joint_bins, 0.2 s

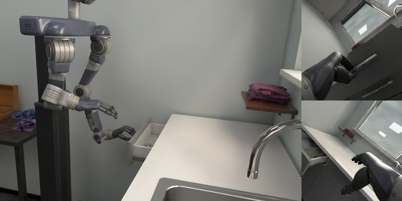R joints 38 -26 25 130 -103 89 108, 299 -249 1054, 45 21 -87, 79 36 50, 96, tips 15 -10 124, 21 103 125, 4 104 125, -13 104 122, -28 102 103. L joints 3 -20 -2 37 -2 87 0, 303 185 804, 92 -1 -39, -39 1 -92, 0, tips 15 -38 124, 21 -54 124, 5 -53 125, -13 -56 121, -28 -54 109. Torso joints 716. Base. Camera 748 -1254 1442, -23 94 -25, 97 25 5

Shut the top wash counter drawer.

128 128 128 128 128 128 128 255 128 128 128 128 128 128 128 128 128 128 128 128 128 128 128 130 136 125 126 130 123 127 0 128 128 128 128 128 128 128 128 128 128 128 128 128 128 128 128 128 128 128
